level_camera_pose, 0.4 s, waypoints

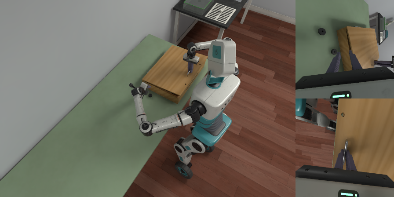R 377 1465 1340, 10 99 -7, -83 12 54, 10. L 6 1486 1155, 34 68 65, 39 -73 56, 36. Base. Camera 1621, 0 81 58, 100 0 0
R594866585510599493417512554010 L502872539534568565539427556036 B500500500

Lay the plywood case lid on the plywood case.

R595869585507600495416508554001 L494873542524584550548446569045
